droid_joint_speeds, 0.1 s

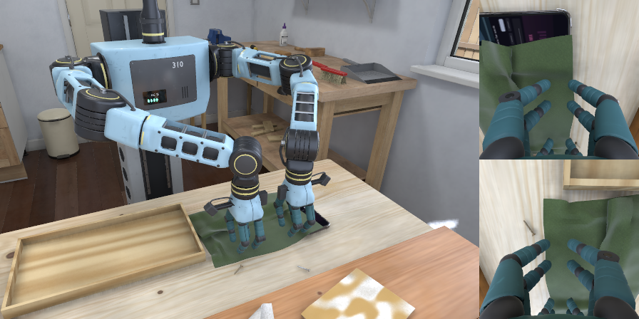R joints 89 6 -106 60 -83 76 63, 546 -17 35, 0 0 -100, -98 17 0, 24, tips 19 -21 131, 19 20 131, -19 20 131, -19 -20 131. L joints 92 20 -110 66 -80 74 35, 567 117 35, 0 0 -100, 99 -17 0, 25, tips 18 20 131, 19 -20 131, -19 -20 131, -19 21 131. Torso joints 600. Base. Camera 1027 -364 561, -73 50 -47, 56 83 1

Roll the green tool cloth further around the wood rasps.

[-0.08, -0.03, -0.03, -0.05, -0.04, -0.07, -0.01, 0.76, 0.000, 0.000, 0.000, 0.000, 0.000, 0.000, 0.000, 0.000, 0.000, 0.000, 0.000, 0.000, -0.08, -0.02, -0.03, -0.04, -0.03, -0.08, 0.00, 0.76, 0.000, 0.000, 0.000, 0.000, 0.000, 0.000, 0.000, 0.000, 0.000, 0.000, 0.000, 0.000, 0.000, 0.000, 0.000, 0.00]
